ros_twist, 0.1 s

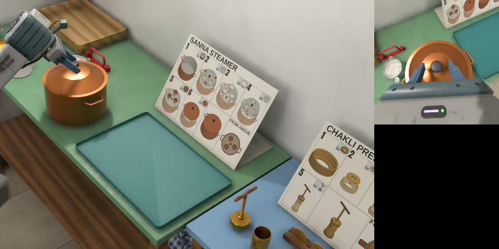R 617 -21 190, 49 -41 -77, -65 -76 -1, 60. Camera -628 -1066 1271, 70 33 -64, 49 -87 8

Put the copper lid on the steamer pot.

twist: {linear: {x: -0.013, y: 0.014, z: 0.040}, angular: {x: 0.00, y: 0.00, z: 0.00}}
gripper: {position: 0.060}
